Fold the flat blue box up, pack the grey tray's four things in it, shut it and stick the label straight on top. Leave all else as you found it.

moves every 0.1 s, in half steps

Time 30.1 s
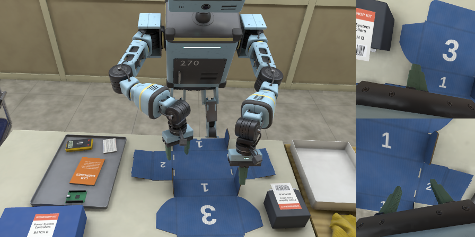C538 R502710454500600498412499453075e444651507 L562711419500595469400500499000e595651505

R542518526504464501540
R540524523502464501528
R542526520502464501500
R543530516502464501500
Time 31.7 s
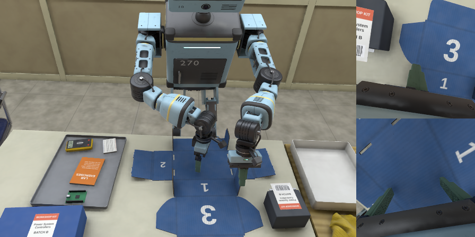C538 R527730464499600500467500406110e464660505 L562714419500595469400500499000e594652505

R501536503 L502550501
R500522500 L502538505
R499520502 L501514513
R499520502500500500500 L502492524502500501500e545492499
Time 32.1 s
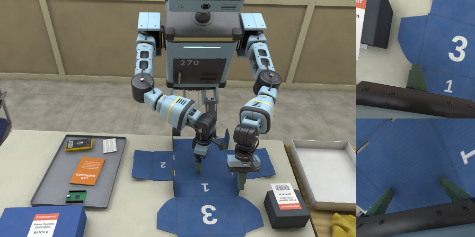C538 R528731465500600500468500405110e465662506 L562719421500595468400500499000e595656506

L500476534504500500500
L497470542506500500500
L497472548506500500500
L497476554509500499500
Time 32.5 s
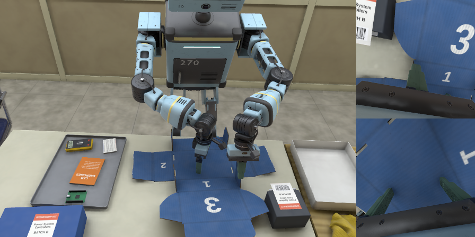C538 R528731465500600500469500405110e465662506 L562712429501596470400500498000e606653506

L496482558511500500500
L495490560513500500500
L496500563513500500500
L496512563513500500500e534500511
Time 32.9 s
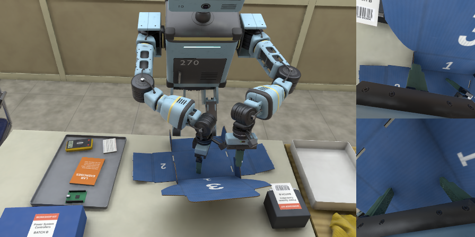C538 R528731465500600500469500405109e465662506 L561708441500597475400500498000e614651508

L499526559513500500500
L501536556511500500500
L503540544
L504542529
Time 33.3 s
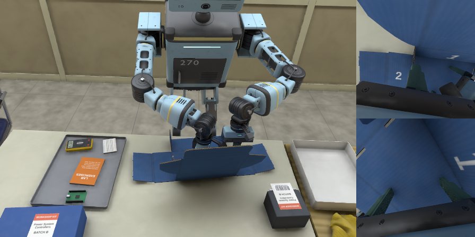C538 R528731465500600500469500405109e465662506 L560709451500598479400499499000e620652510

L506538513
hold
hold
hold
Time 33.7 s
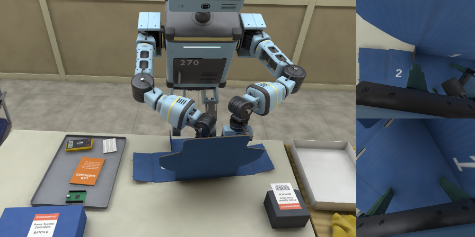C538 R528731465500600500469500405109e465662506 L560710453500598480400499499000e621652510

L506534502
L505536510
L504534512
L502530511
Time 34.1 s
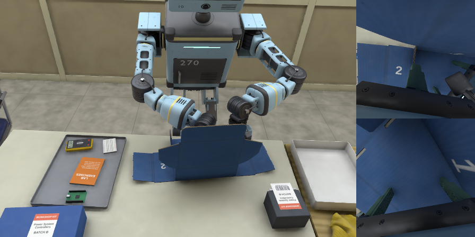C538 R528731465500600500468500405109e465662506 L559712456500598480400500499000e622653511

L501524513
L500522513
L500516504
hold
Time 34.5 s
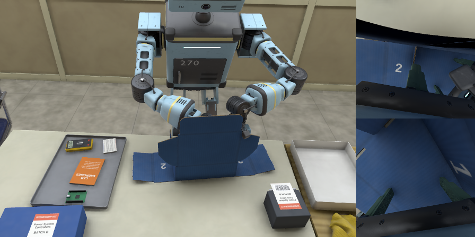C538 R528731464500600500468500405109e465662506 L559713458500598480400500498000e623654511

hold
R486476510494500500460
R476434519486502497460e434464495 L502514501
R463418520477516492460e411456499
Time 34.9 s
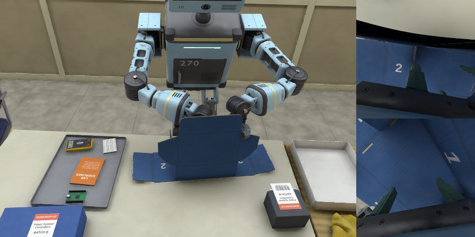C538 R525722467502600493466494406086e458658505 L559713458500598480400500498000e623654511

R453436523472532490460
R446446525468540488461
R446450525467542486466
R449458524466540483500
